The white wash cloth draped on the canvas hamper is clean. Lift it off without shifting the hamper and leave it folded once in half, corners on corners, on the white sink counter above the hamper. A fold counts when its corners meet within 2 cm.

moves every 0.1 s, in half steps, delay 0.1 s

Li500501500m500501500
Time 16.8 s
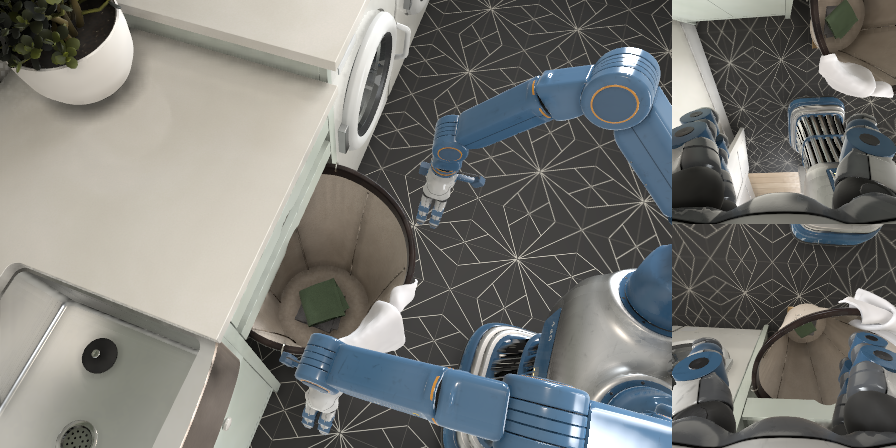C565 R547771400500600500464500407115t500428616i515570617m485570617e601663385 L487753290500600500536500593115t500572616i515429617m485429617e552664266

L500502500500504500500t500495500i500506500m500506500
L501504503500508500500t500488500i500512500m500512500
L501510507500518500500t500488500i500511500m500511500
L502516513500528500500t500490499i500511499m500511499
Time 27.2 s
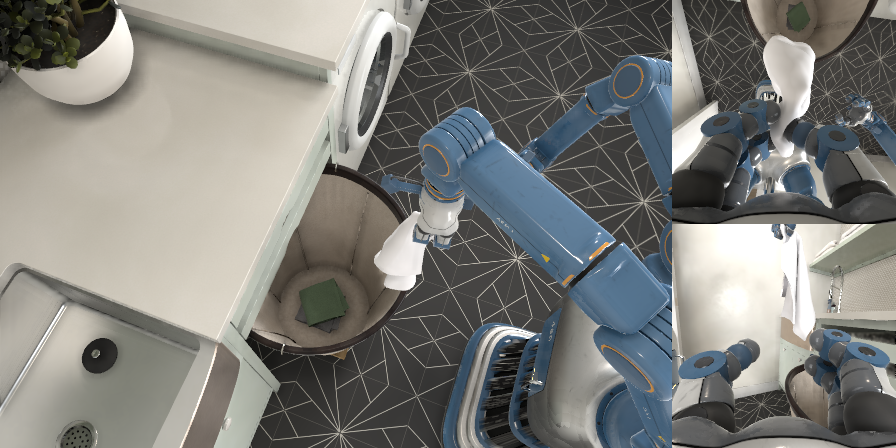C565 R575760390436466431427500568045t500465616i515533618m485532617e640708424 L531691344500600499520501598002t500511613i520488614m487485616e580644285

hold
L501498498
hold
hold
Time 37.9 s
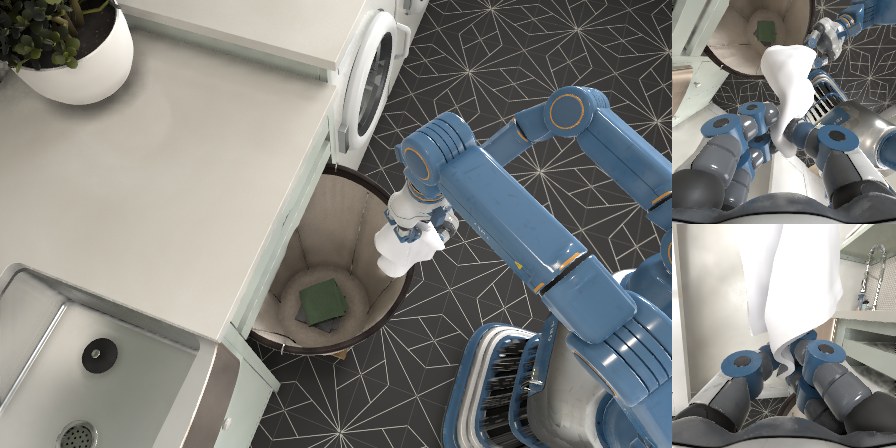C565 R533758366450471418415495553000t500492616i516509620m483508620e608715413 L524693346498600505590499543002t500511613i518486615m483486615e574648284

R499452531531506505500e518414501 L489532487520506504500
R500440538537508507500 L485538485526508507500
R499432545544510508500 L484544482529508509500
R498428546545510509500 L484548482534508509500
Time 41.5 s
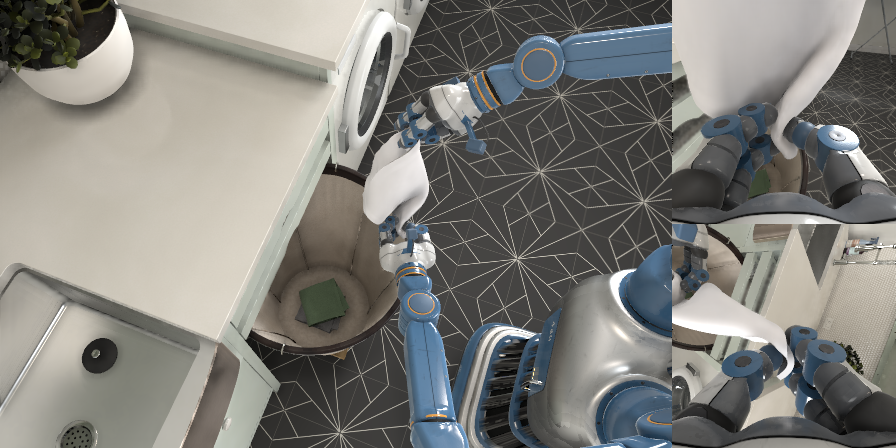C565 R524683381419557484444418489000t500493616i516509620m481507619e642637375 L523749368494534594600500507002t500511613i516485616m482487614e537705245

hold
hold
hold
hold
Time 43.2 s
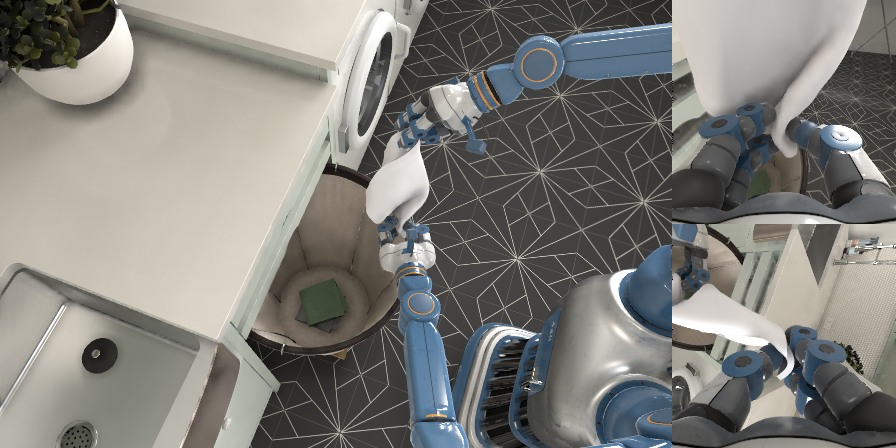C565 R524683381419557484444418489000t500493616i516509620m481507619e642637375 L523749368494534594600500507010t500516614i516482616m483483615e537705245

Lt500513501i499489501m501488501
Lt500507500m500493500
Lt500503500
Li500499500m500499500
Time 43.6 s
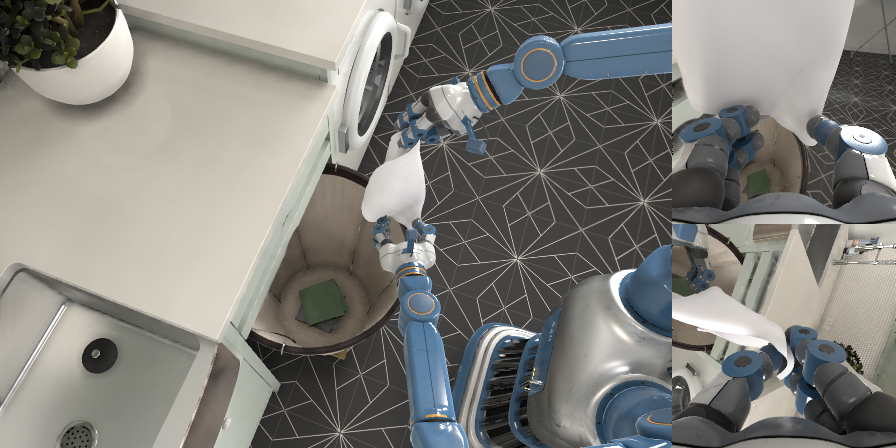C565 R524683381419557484444418489000t500493616i516509620m481507619e642637375 L523749368494534594600500507043t500534616i515468618m485468617e537705245

hold
L501498498
L502498496
L500498496
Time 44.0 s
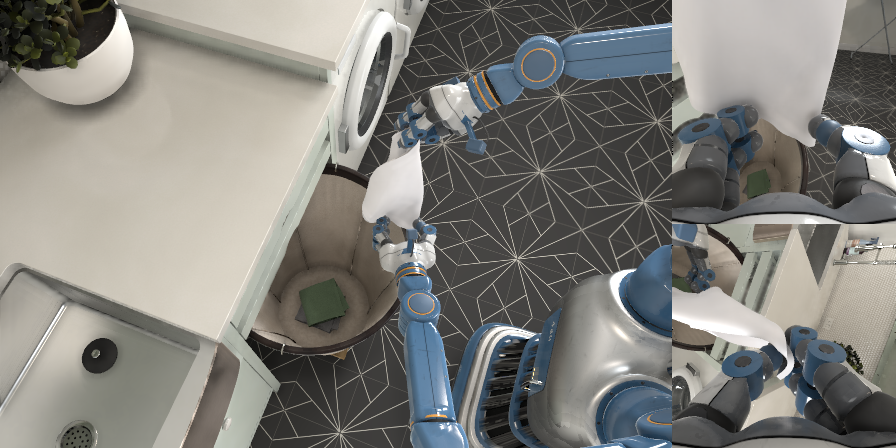C565 R524683381419557484444418489000t500493616i516509620m481507619e642637375 L523749368494534594600500507045t500535616i515467618m485467617e537705244

L500498496
L501498494
L501496494
L501494489
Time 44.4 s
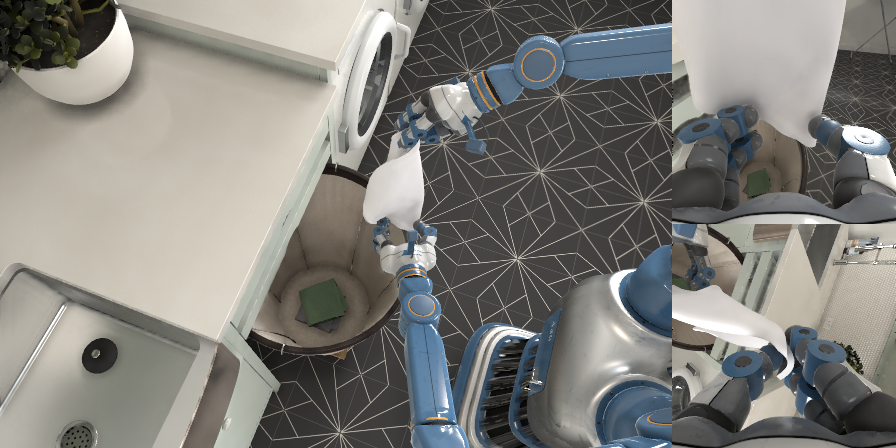C565 R524683381419557484444418489000t500493616i516509620m481507619e642637375 L524749367494534594600500507045t500535616i515467618m485467617e537704243

L502494483
L502490471
L500486459503504499500
L493484446507508499500
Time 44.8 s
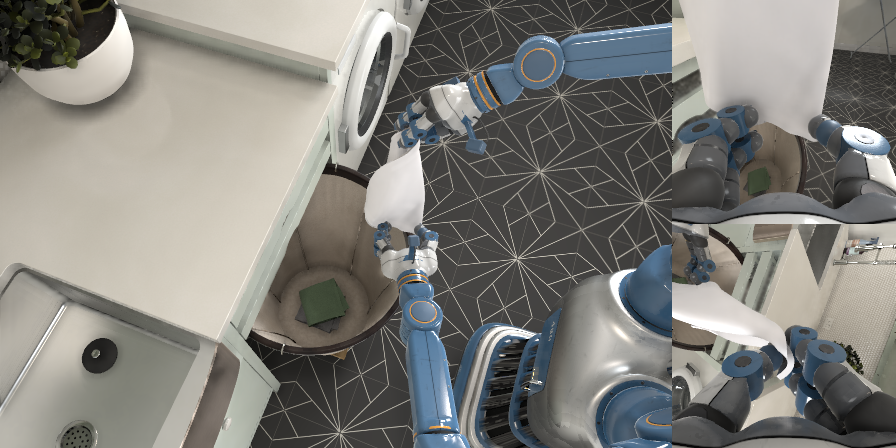C565 R523683381419557484444418489000t500493616i516509620m481507619e642637375 L524747363494534594600500507045t500535616i515467618m485467617e538703239

L484484432512514499500
L476484423517522498500
L466482420522526496500e526580439
L454478425527530496500e519582465
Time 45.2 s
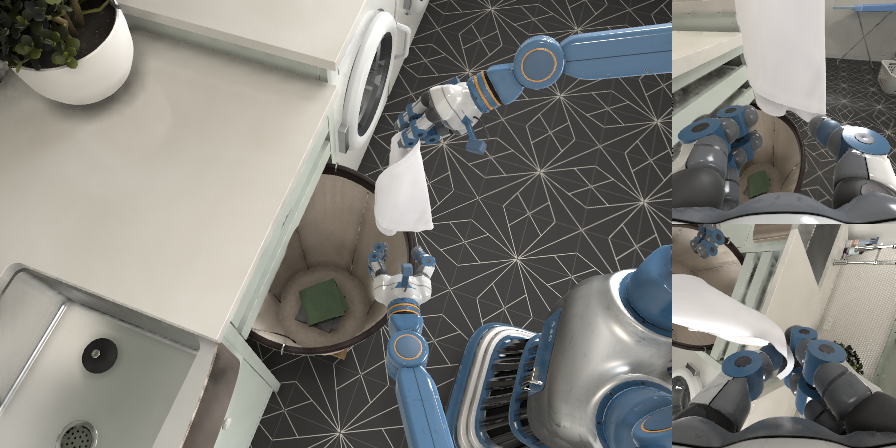C565 R524683381419557484444418489000t500493616i516509620m481507619e642637375 L520744348504526597600499496045t500535616i515467618m485467617e542710225

L445474438529534497500e505576503
L448476454527532496500e494558528
L460484469520522497500e488534535
L475488484514514499500
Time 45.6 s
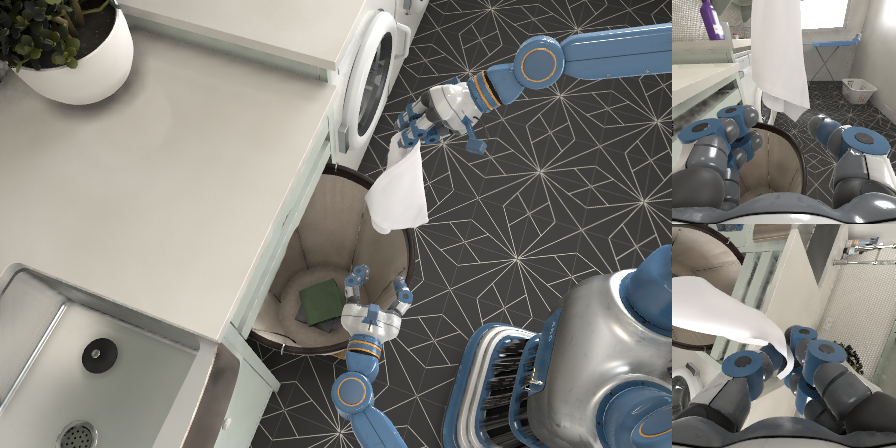C565 R523683381419557484444418489000t500493616i516509620m481507619e642637375 L509739334527506596596499473045t500535616i515467618m485467617e544725223

hold
hold
hold
hold
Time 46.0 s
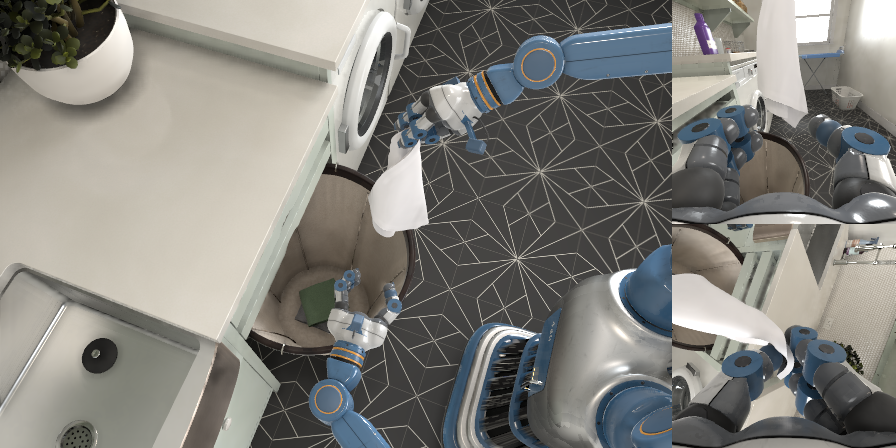C565 R524683381419557484444418489000t500493616i516509620m481507619e642637375 L506737332533500594594500467045t500535616i515467618m485467617e543728227

hold
hold
hold
hold
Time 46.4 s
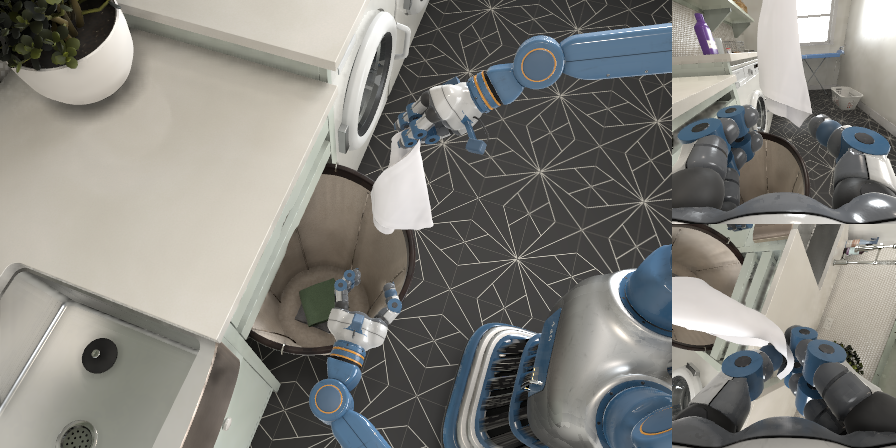C565 R524683381419557484444418489000t500493616i516509620m481507619e642637375 L506737332533500594594500467045t500535616i515467618m485467617e543728227

hold
L500498500
hold
hold
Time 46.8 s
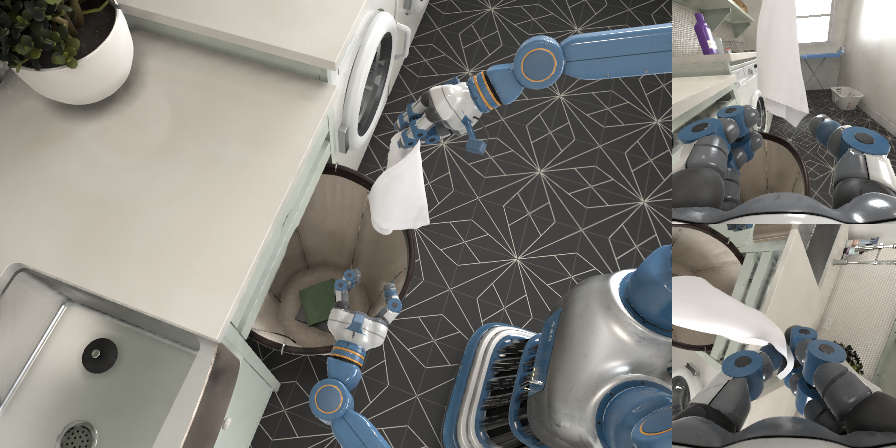C565 R524683381419557484444418489000t500493616i516509620m481507619e642637375 L506737332533500594594500467045t500535616i515467618m485467617e543728227

hold
hold
hold
hold
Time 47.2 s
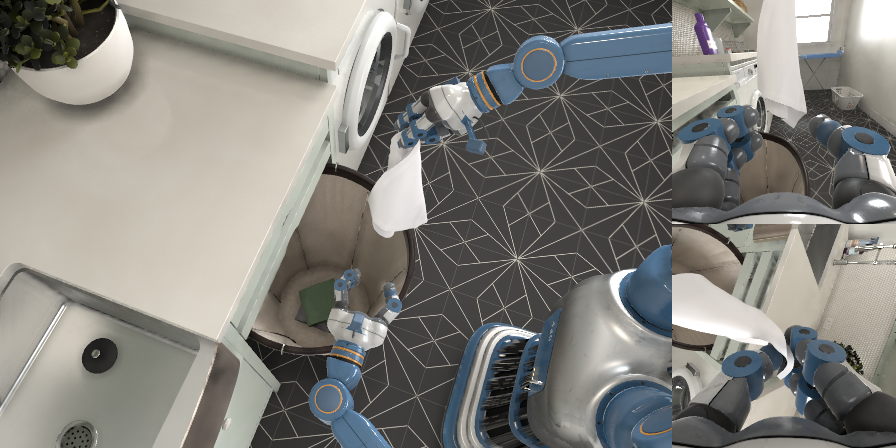C565 R524683381419557484444418489000t500493616i516509620m481507619e642637375 L506737332533500594594500467045t500535616i515467618m485467617e543728227

hold
hold
hold
hold
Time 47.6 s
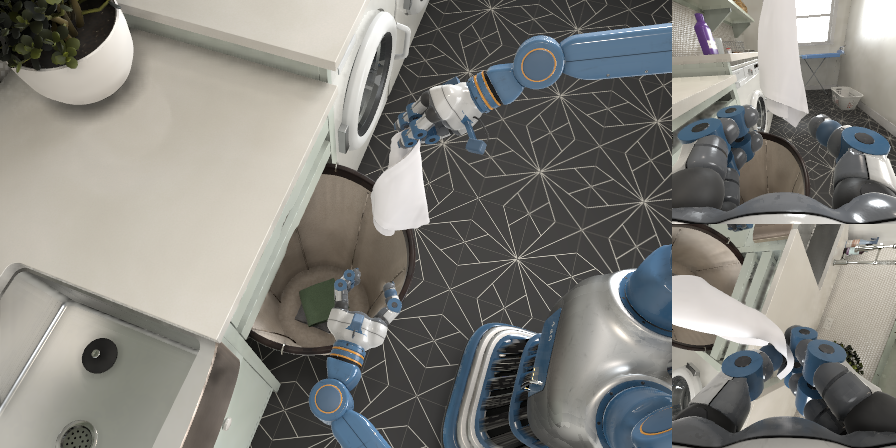C565 R524683381419557484444418489000t500493616i516509620m481507619e642637375 L506737332533500594594500467045t500535616i515467618m485467617e543728227

hold
hold
hold
hold
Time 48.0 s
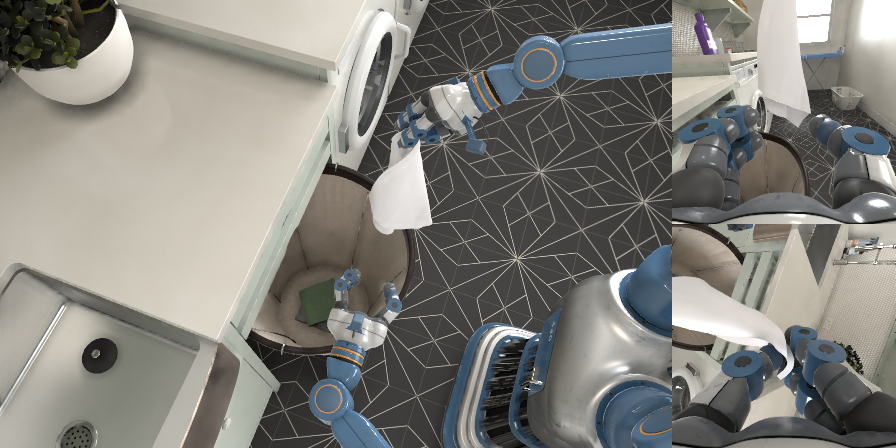C565 R524683381419557484444418489000t500493616i516509620m481507619e642637375 L506737332533500594594500467045t500535616i515467618m485467617e543728227

hold
hold
hold
hold
